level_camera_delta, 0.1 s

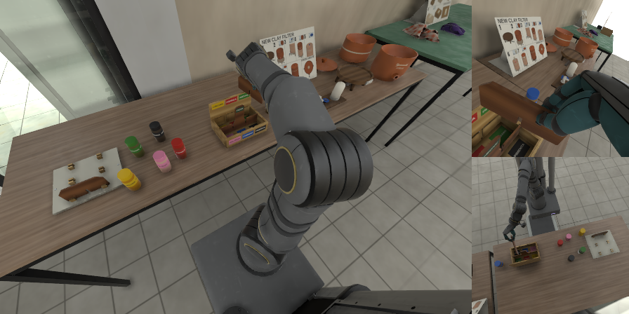R 71 355 576, -23 89 40, 79 -7 61, 0, tips 14 33 104, 18 44 105, 7 45 104. Base. Camera 595, 0 80 60, 100 0 0

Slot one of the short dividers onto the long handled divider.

R516556516501510500500t504534479i498477485m497488493 B500500500
